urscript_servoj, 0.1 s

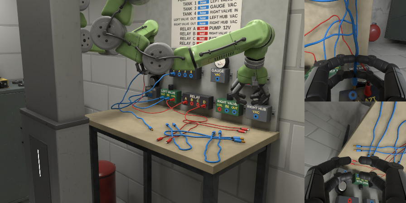R joints 49 -31 83 58 155 135 -37, 408 -417 178, 33 24 -91, -58 82 0, 13, tips 18 -15 130, 18 14 130, -18 15 130, -18 -14 130. L joints 5 6 65 40 43 -143 -44, 565 295 201, 0 21 -98, 0 98 21, 0, tips 19 9 130, 18 -6 131, -18 -9 130, -18 8 129. Torso joints 820. Base. Camera -517 -888 395, 68 70 -21, 72 -70 0
servoj([0.8568, -0.5358, 1.4475, 1.0109, 2.7051, 2.3495, -0.6389]) # right
rq_move(228) # right
set_thumb([0.018, -0.015, 0.130]) # right
set_index([0.018, 0.014, 0.130]) # right
set_middle([-0.018, 0.015, 0.130]) # right
set_ring([-0.018, -0.014, 0.130]) # right
servoj([0.0950, 0.1011, 1.1427, 0.7065, 0.7563, -2.4890, -0.7689]) # left
rq_move(255) # left
set_thumb([0.019, 0.009, 0.130]) # left
set_index([0.018, -0.006, 0.131]) # left
set_middle([-0.018, -0.009, 0.130]) # left
set_ring([-0.018, 0.008, 0.129]) # left
set_torso([0.820])
set_base([0.000, 0.000, 0.0000])

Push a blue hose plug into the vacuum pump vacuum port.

servoj([0.8599, -0.5405, 1.4507, 1.0130, 2.7042, 2.3525, -0.6432]) # right
set_index([0.018, 0.015, 0.130]) # right
set_middle([-0.018, 0.014, 0.131]) # right
set_ring([-0.018, -0.015, 0.130]) # right
servoj([0.0881, 0.1223, 1.1183, 0.7060, 0.7394, -2.4699, -0.7833]) # left
set_thumb([0.019, -0.007, 0.119]) # left
set_index([0.018, 0.018, 0.112]) # left
set_middle([-0.018, 0.014, 0.114]) # left
set_ring([-0.018, -0.014, 0.113]) # left
set_base([0.000, 0.000, -0.0001])
